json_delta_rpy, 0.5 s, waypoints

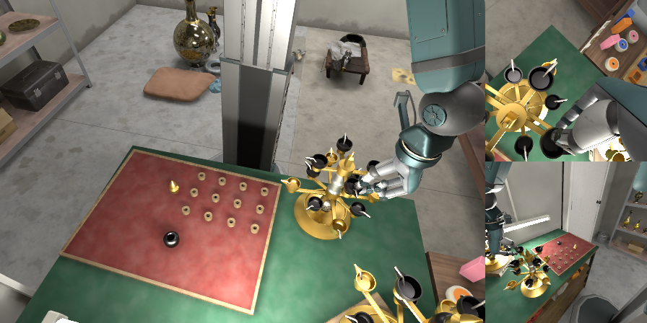R 452 395 232, 5 -60 -80, -8 79 -60, 0, tips 16 38 124, 17 53 126, 6 44 69. Base. Camera 844 251 700, -61 -19 -77, -33 94 3

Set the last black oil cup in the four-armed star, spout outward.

{"arm": {"position": {"x": 0.8, "y": -0.1, "z": -4.1}, "rotation": {"roll": 0.0, "pitch": 0.0, "yaw": -0.5}, "thumb": {"thumb_x": 0.4, "thumb_y": 1.2, "thumb_z": -0.4}, "index": {"index_x": 0.0, "index_y": -1.4, "index_z": -0.6}, "middle": {"middle_x": 0.0, "middle_y": 0.0, "middle_z": -0.1}}}
